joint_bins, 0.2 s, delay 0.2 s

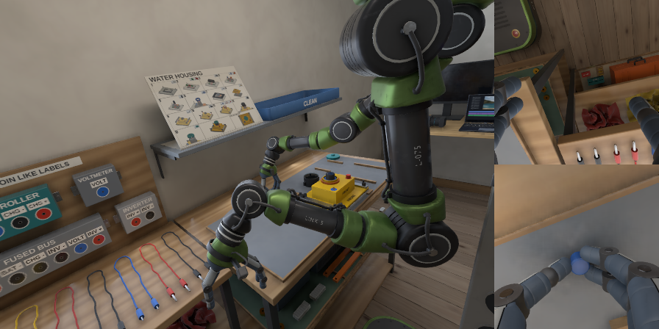R joints -8 41 40 36 -69 103, 698 -81 31, -1 -5 -100, -26 -96 5, 9, tips 0 -13 145, 12 12 146, -12 14 147. L joints 41 -17 131 -20 -79 -152, 298 457 124, -1 1 -100, 33 94 1, 109, tips 0 64 146, 12 -63 147, -12 -63 147. Torso joints 669. Base. Camera -73 655 586, 74 -58 -35, -65 -74 -16

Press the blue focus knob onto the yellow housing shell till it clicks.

128 125 137 127 123 132 0 128 128 128 128 128 128 128 128 128 128 128 128 128 128 128 222 128 128 128 128 128 128 128 128 128 128 128 128 128
